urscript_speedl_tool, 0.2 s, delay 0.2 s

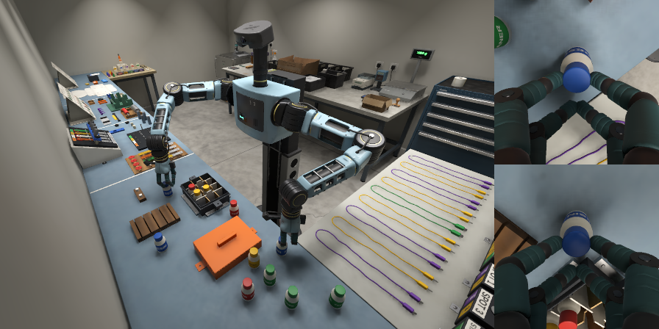R -395 685 837, 0 100 0, 12 0 99, 26, tips 19 -21 131, 19 21 131, -19 6 132, -19 -8 132. L 125 685 506, 0 100 0, 12 0 99, 23, tips 19 19 130, 19 -20 131, -19 -5 130, -19 6 130. Base. Camera 768, -2 57 82, 100 3 0

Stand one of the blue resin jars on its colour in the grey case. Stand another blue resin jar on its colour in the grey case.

speedl(in_tool([0.000, 0.000, 0.000, 0.00, 0.00, 0.00]), a=5) # right
rq_move(235) # right
set_thumb([0.000, 0.023, -0.006]) # right
set_index([0.000, -0.034, -0.013]) # right
set_middle([0.000, -0.035, -0.019]) # right
set_ring([0.000, 0.035, -0.021]) # right
speedl(in_tool([0.023, 0.010, -0.198, 0.00, 0.00, 0.00]), a=5) # left
rq_move(236) # left
set_thumb([0.000, 0.000, 0.000]) # left
set_index([0.000, 0.000, 0.000]) # left
set_middle([0.000, 0.000, 0.000]) # left
set_ring([0.000, 0.000, 0.000]) # left
set_base([0.000, 0.000, 0.00])
